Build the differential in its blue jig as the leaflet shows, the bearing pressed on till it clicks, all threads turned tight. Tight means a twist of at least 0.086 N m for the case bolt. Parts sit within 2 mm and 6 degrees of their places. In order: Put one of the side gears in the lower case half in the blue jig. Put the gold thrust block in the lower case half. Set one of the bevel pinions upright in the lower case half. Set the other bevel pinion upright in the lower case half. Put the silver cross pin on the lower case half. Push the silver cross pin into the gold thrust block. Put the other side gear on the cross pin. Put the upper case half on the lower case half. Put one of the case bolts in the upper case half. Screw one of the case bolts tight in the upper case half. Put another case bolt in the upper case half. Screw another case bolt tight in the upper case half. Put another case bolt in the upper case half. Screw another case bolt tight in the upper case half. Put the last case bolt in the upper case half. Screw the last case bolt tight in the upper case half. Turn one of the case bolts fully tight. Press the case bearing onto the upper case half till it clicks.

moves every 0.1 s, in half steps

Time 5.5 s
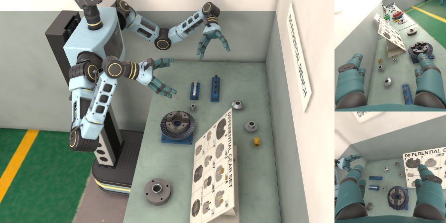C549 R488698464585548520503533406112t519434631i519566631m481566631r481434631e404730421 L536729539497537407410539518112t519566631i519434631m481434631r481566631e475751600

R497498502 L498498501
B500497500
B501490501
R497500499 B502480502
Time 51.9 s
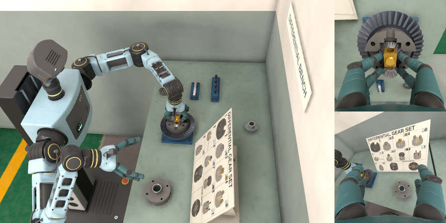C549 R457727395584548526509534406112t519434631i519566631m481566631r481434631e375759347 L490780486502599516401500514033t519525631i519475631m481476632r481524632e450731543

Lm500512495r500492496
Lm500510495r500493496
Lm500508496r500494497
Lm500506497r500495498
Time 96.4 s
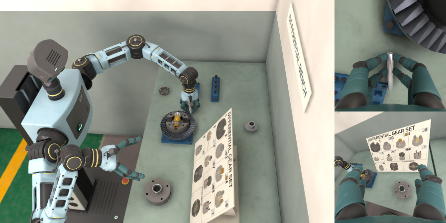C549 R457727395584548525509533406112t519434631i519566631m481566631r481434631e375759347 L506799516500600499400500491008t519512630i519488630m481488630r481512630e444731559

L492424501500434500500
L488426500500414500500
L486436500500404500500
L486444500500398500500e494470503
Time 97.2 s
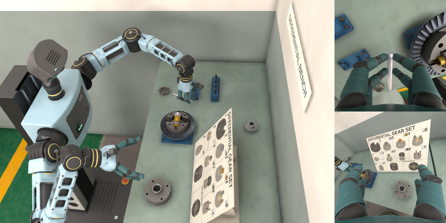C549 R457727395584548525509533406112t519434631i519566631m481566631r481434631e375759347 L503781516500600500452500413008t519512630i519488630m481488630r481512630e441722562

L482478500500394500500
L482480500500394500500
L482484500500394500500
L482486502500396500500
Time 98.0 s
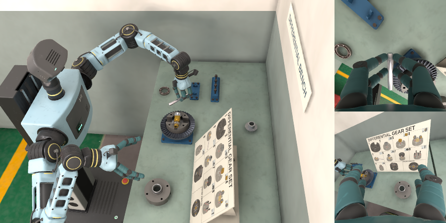C549 R457727395584548525509533406112t519434631i519566631m481566631r481434631e375759347 L498777515500600499560499420008t519512630i519488630m481488630r481512630e438718565

L482498500500398500500
L482500500500402500500
L484502500500414502500
L488502500500430502500
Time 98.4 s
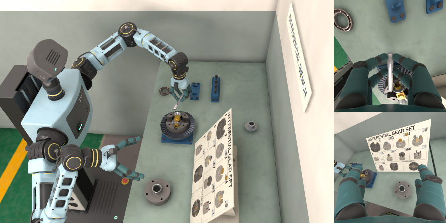C549 R457727395584548525509533406112t519434631i519566631m481566631r481434631e375759347 L495777515501600500592499462008t519512630i519488630m481488630r481512630e437718566

L492502501500448502500
L494500501500464500500
hold
L496498501
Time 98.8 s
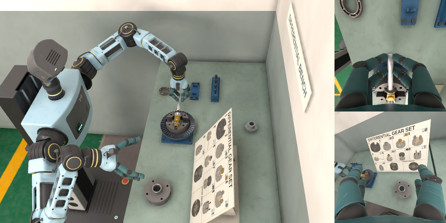C549 R457727395584548525509533406112t519434631i519566631m481566631r481434631e375759347 L494778515500600500599500485008t519512630i519488630m481488630r481512630e437718566

hold
hold
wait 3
L498506500496500501500
L498514500494500501500
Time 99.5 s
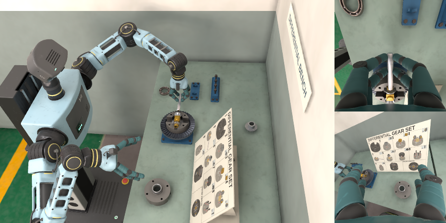C549 R457727395584548525509533406112t519434631i519566631m481566631r481434631e375759347 L494778515500600499599500486008t519512630i519488630m481488630r481512630e437718566

L498522500
L496522499e500506502
L495516493e503500496
L496508486e505496491
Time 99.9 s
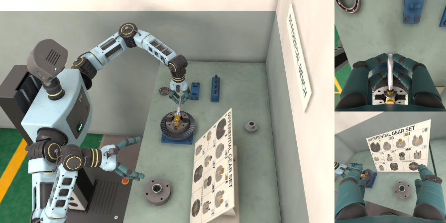C549 R457727396584548525509533406112t519434631i519566631m481566631r481434631e375759347 L494782515500600498599500486008t519512630i519488630m481488630r481512630e437719567

L496502484
L496500486
L497498490
hold
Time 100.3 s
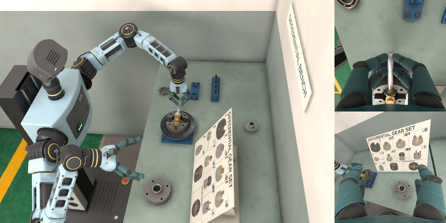C549 R457727395584548525509533406112t519434631i519566631m481566631r481434631e375759347 L494782513500600498599500486008t519512630i519488630m481488630r481512630e438718566

hold
hold
L497500494
L496500486
L495498478
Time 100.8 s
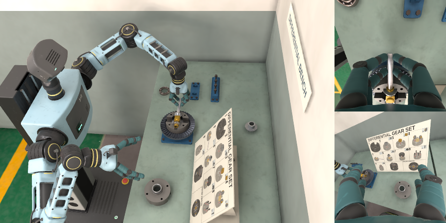C549 R457727395584548525509533406112t519434631i519566631m481566631r481434631e375759347 L494782511500600498599500486008t519512630i519488630m481488630r481512630e438718565

L495498474
L495498476
L495500478
hold
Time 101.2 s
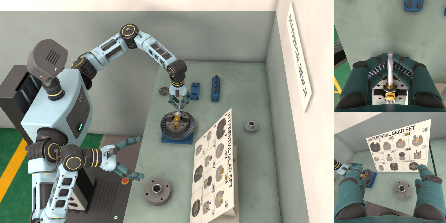C549 R457727395584548525509533406112t519434631i519566631m481566631r481434631e375759347 L493782507500600498599500486008t519512630i519488630m481488630r481512630e439718563

hold
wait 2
L497498492
L496498486
L496498482
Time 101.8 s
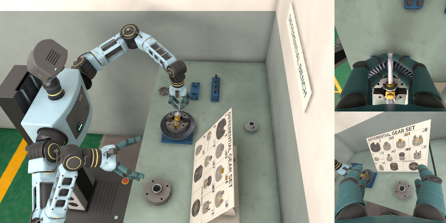C549 R457727396584548525509533406112t519434631i519566631m481566631r481434631e375759347 L493782506500600497599500486008t519512630i519488630m481488630r481512630e440718562

L496500482t500493497i500512495m500511495r500488495
Lt500498499i500504498m500504498r500496498
Lt500501500i500499500m500499500r500501500
Lt500503500i500497500m500497500r500503500
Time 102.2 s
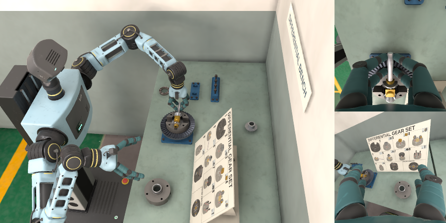C549 R457727395584548525509533406112t519434631i519566631m481566631r481434631e375759347 L493782504500600498599500486010t519513630i519487630m481487630r481513630e441718561

L498500498t500505500i500495500m500495500r500505500
Lt500507500i500493500m500493500r500507500
hold
Li500496501m500496501r500504501
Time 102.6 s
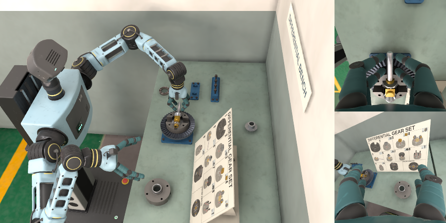C549 R457727395584548525509533406112t519434631i519566631m481566631r481434631e375759347 L493782504500600498599500486023t519520631i519481630m481481630r481519630e441718561

L498498502
L499498510
L501500520
L503500540
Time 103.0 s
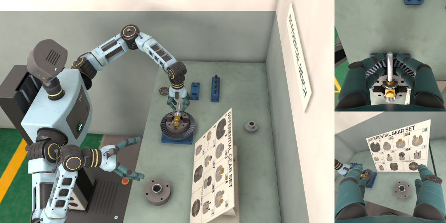C549 R457727395584548525509533406112t519434631i519566631m481566631r481434631e375759347 L493782505500600498599500486026t519521631i519479631m481479631r481521631e440718561

L505500556502500500500
L506498562504498499500
L506498558
L504498546
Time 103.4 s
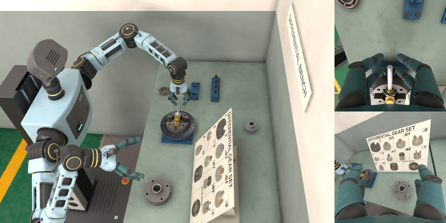C549 R457727395584548526509533406112t519434631i519566631m481566631r481434631e375759347 L494782513500600499599500487026t519521631i519479631m481479631r481521631e438719566

L502500532
hold
hold
hold
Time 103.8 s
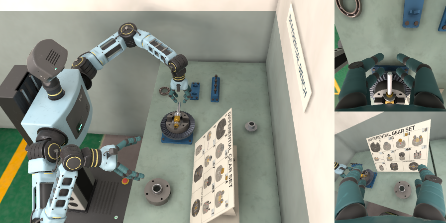C549 R457727395584548525509533406112t519434631i519566631m481566631r481434631e375759347 L495782517500600499599500487026t519521631i519479631m481479631r481521631e437719568

Lt500496501i500506500m500505500r500495500
hold
Lm500505500r500495500
Lt500494500i500506500m500505500r500495500
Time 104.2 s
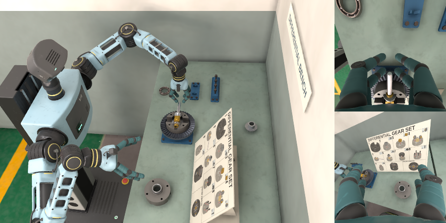C549 R457727395584548525509533406112t519434631i519566631m481566631r481434631e375759347 L495782517500600499599500487017t519517631i519484631m481483631r481517631e437719568

Lt500494500i500506500m500505500r500495500
Lt500494500m500505500r500495500
L498498502t500494500i500506500m500505500r500495500
Lt500494500i500506500m500505500r500495500
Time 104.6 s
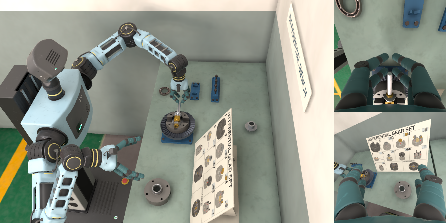C549 R457727395584548525509533406112t519434631i519566631m481566631r481434631e375759347 L495782517500600499599500487005t519510632i519490631m481489631r481512631e437719568

Lt500494500i500506500m500505500r500495500
Lm500505500r500495500
Lt500498499i500503499m500502499r500498499
Lt500495498i500508497m500506498r500494498
Lt500494498
hold
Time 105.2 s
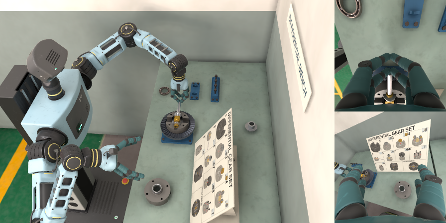C549 R457727395584548525509533406112t519434631i519566631m481566631r481434631e375759347 L495782518500600499599500487000t519506632i519494632m481494631r481507631e437719568

Lt500495498m500505498r500495498
Li500507497m500504498r500496498
Lt500496498
Li500506497
Li500507497m500505498r500495498
L497500494
L496500484t500497498
L494500472i500506497
L493498463
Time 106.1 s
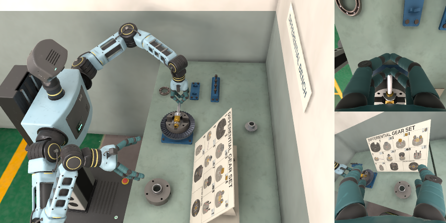C549 R457727396584548525509533406112t519434631i519566631m481566631r481434631e375759347 L494782516500600499599500487000t519506631i519494632m481494631r481507631e437719567

L492498457m500504498
L492498453r500496498e514488472
L492498455t500497498
L492498455i500505497
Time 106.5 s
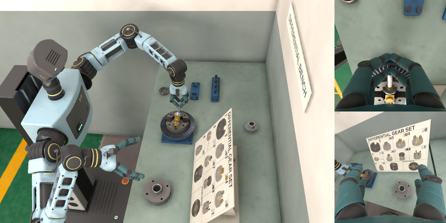C549 R457727395584548525509533406112t519434631i519566631m481566631r481434631e375759347 L493782508500600499599500487000t519506631i519494631m481494631r481507631e439718563

L493498461
L494500469
L495500480t500497499
hold
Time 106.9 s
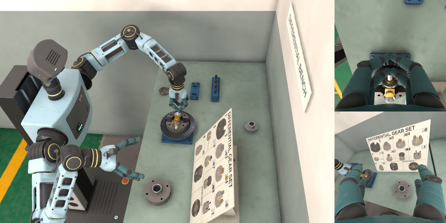C549 R457727395584548525509533406112t519434631i519566631m481566631r481434631e375759347 L493782503500600500599500487000t519506631i519494631m481494631r481507631e441717559

Lt500498499i500504498
hold
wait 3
L497490506m500503498
L498478514
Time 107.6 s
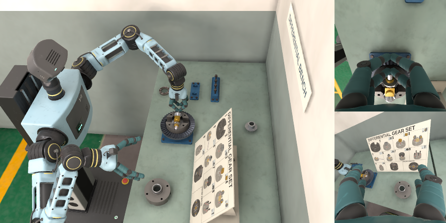C549 R457727395584548525509533406112t519434631i519566631m481566631r481434631e375759347 L493782503500600499599500487000t519506631i519494631m481494631r481507631e441717559

L500460516r500497498
L500446514
L499448508t500498499
L499458504
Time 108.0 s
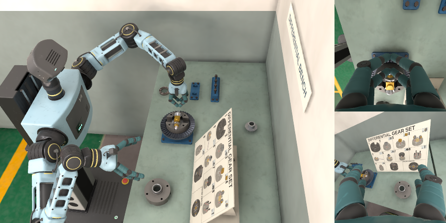C549 R457727395584548525509533406112t519434631i519566631m481566631r481434631e375759347 L493775505500600499599500487000t519506631i519494631m481494630r481507630e440715561

L498476502
hold
hold
hold
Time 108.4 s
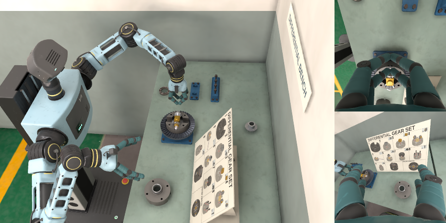C549 R457727395584548525509533406112t519434631i519566631m481566631r481434631e375759347 L493772505500600499599500487000t519507631i519494630m481494630r481507630e439714561

Li500503498
Lt500498499
B501500500
B508502500
B520505500
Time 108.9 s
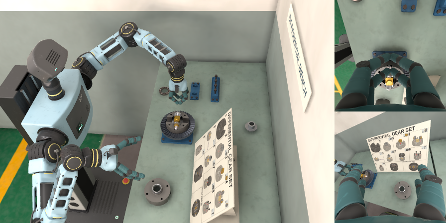C549 R458727395584547526510533406112t519434631i519566631m481566631r481434631e377759347 L494771505500600499599500487000t519506630i519493630m481494630r481507630e441714561

B533507499
B542509499
B547511499
B547511499
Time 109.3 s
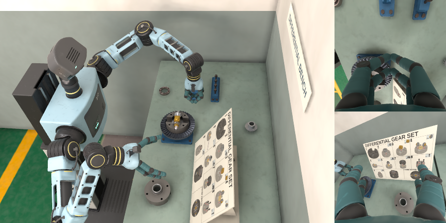C549 R478728397584548525509534406112t519434631i519566631m481566631r481434631e393759348 L514772506500600499599500487000t519506630i519493630m481494630r481507630e458714562

B541509500
B530507500
B517504500
hold
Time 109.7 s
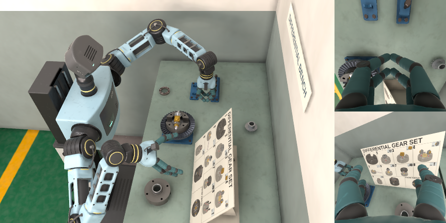C549 R489727398584548525509533406112t519434631i519566631m481566631r481434631e407759350 L526772507500600499599500487000t519506630i519493630m481494630r481507630e471714563

hold
hold
hold
hold
